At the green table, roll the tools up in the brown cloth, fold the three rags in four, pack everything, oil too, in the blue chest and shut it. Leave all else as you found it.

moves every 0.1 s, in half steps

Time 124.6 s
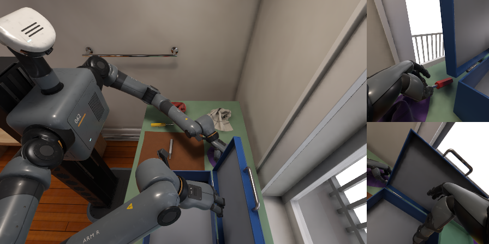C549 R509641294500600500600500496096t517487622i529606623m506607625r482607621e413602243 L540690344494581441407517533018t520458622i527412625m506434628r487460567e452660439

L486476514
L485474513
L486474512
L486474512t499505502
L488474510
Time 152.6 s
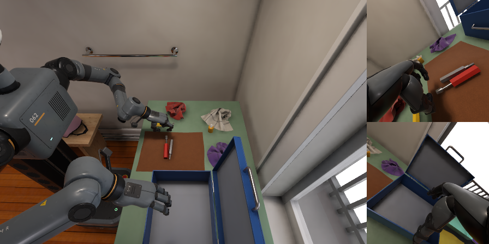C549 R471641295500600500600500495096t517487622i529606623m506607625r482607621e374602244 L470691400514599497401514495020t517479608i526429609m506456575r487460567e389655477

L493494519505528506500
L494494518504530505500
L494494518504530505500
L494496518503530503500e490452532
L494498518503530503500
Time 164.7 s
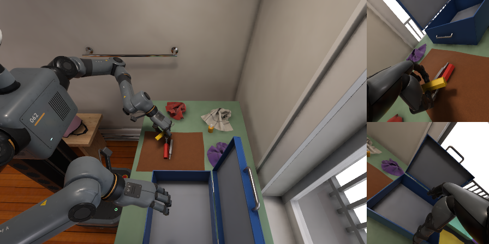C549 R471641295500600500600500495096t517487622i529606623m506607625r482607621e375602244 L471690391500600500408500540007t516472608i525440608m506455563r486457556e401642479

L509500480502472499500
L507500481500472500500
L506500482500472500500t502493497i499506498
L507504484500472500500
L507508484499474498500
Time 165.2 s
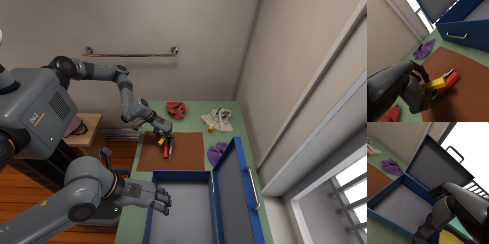C549 R471641295500600500600500495096t517487622i529606623m506607625r482607621e375602244 L473690386500600501401500514007t516471608i525440608m506455563r486457556e406649470

L507512484500474497500
L506516485502472499500
L505520488500474500500
L505520488500476500500
L505520491500478500500
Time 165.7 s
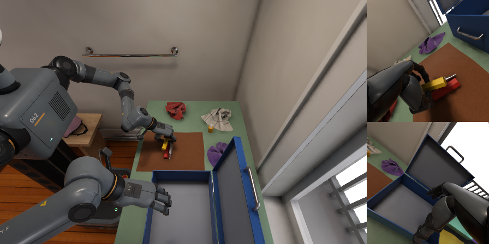C549 R471641295500600500600500495096t517487622i529606623m506607625r482607621e375602244 L475694383500600501401500490007t516471608i525440608m506455563r486457556e408655461

L504516492500480500500
L503514495500484500500e506506482
L503510495500488500500
L502508496500492500500
hold
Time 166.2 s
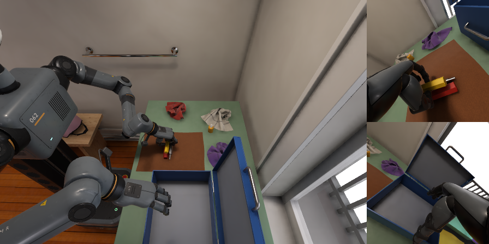C549 R471641295500600500600500495096t517487622i529606623m506607625r482607621e374602244 L476698381500600500403500476007t516471608i525440608m506455563r486457556e410657456

L500502500502498499500
hold
hold
hold
L502500499498500501500
L502502499
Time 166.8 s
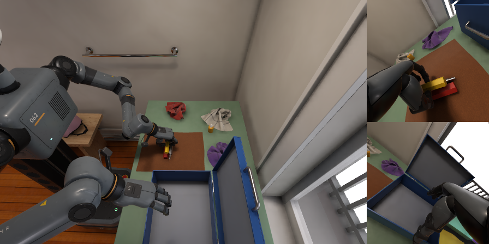C549 R471641295500600500600500495096t517487622i529606623m506607625r482607621e374602244 L476698381500600501403500475007t516471608i525440608m506455563r486457556e410658455

L503504497
L504506499499500498500
L504506499
L503506500
L502506499498500501500
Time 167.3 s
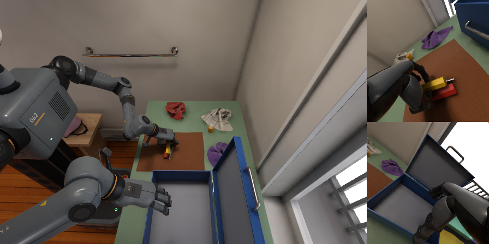C549 R471641295500600500600500495096t517487622i529606623m506607625r482607621e374602244 L477700380500600500403500475007t516471608i525440608m506455563r486457556e410658455

L502506499
L500506500
L500506500
L500506500
L500506500
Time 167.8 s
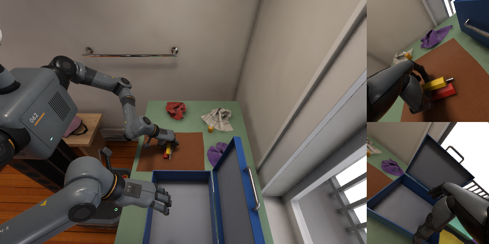C549 R471641295500600500600500495096t517487622i529606623m506607625r482607621e374602244 L477702380500600499403500475007t516471608i525440608m506455563r486457556e409658454

L500506500
L500500500t503492497i500507498
hold
hold
hold
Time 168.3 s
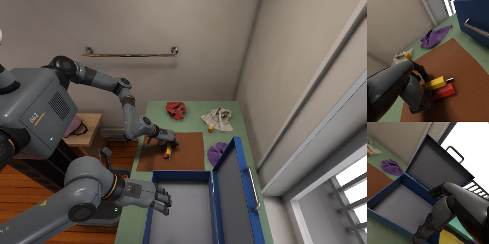C549 R471641295500600500600500495096t517487622i529606623m506607625r482607621e374602244 L477702380500600499403500475007t517471607i525440609m506455563r486457556e409658454

hold
hold
L498500501t502493497i500506497
Lt501497499i500502499
L500500500t500501500i500499500
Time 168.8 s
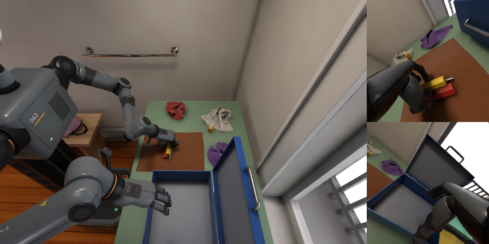C549 R471641295500600500600500495096t517487622i529606623m506607625r482607621e374602244 L477702380500600499403500475007t517471608i525440609m506455563r486457556e409658455

Li500499500
L500498500t500502500i500499500
L500498500502498499500t500503500i500498500
Lt500506500i500494499m500500501r500500501
Li501492500m500501505r500501505
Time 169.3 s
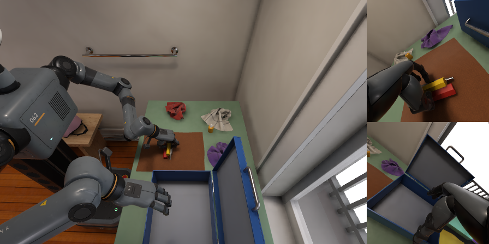C549 R471641295500600500600500495096t517487622i529606623m506607625r482607621e374602244 L477701380500600500403500474013t517475608i526436609m506455563r486457557e409658454

Lt500502500m500500506
Lm500500506r500501505
Lm500500506r500501505
Lm500500505r500501505
Lm500500504
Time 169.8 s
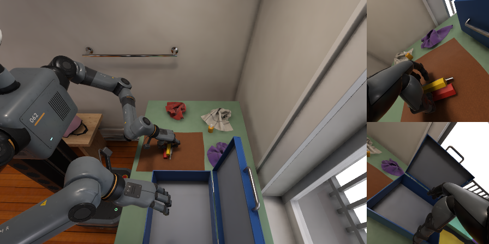C549 R471641295500600500600500495096t517487622i529606623m506607625r482607621e374602244 L477701380500600500403500474018t517477608i526429609m506456573r487459565e409658454

L500492500
L500484500
L500474500500502500500
L497468500
L497466503500502500500
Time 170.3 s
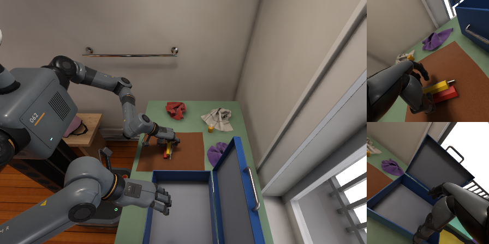C549 R471641295500600500600500495096t517487622i529606623m506607625r482607621e374602244 L477696380500600500403500475018t517477608i526429609m506456575r487460566e410658454

L495466507500504500500
L490468513500506500500
L485472520500510500500
L480474527501512502500
L476476530501514502500
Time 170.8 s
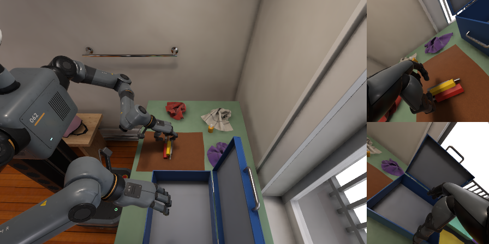C549 R471641295500600500600500495096t517487622i529606623m506607625r482607621e374602244 L474688384500600500402500482018t517477608i526429609m506456575r487460566e408655460

L474480535500516500500e477480550
L474484537500516500500
L477490532500512500500
L484494521500508500500
L492498509
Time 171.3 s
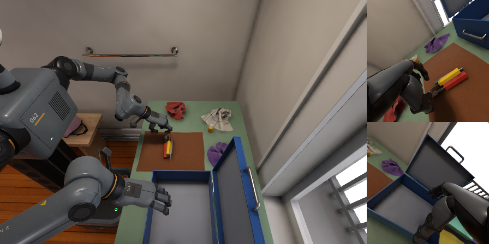C549 R471641296500600500600500495096t517487622i529606623m506607625r482607621e375602244 L468685392501600500400501494018t517477608i526429609m506456575r487460566e402651472

L498498501501502502500
hold
L500500500
hold
Lt500502504i500497505m500500504r500500501
Lt500511512i501486513m500498520r500501514
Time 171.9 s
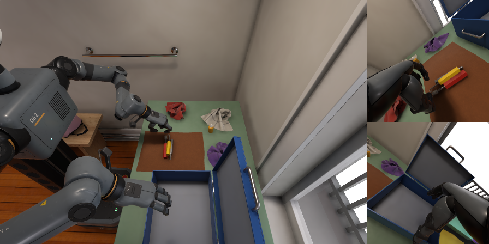C549 R471641295500600500600500495096t517487622i529606623m506607625r482607621e375602244 L468684393500600500400500495019t517478609i526428611m506456576r487460567e402651472

Lt500525515i502473514m500478541r500492537
Lt500530509i503471507m500445542r497456551
Lt500524502m500447526r495439539
Lm500463508r496450515
Li500498500m500483500r498473500
